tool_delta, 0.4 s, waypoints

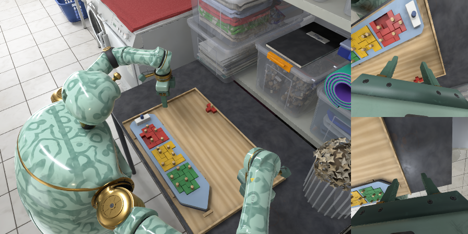R 178 849 400, -1 100 0, 46 0 -89, 60. L -99 842 869, 0 100 -1, 12 1 99, 60. Base. Camera 1014, -5 74 67, 100 7 0

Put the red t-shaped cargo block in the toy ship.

R500501500501500500500 L500500500 B517544541
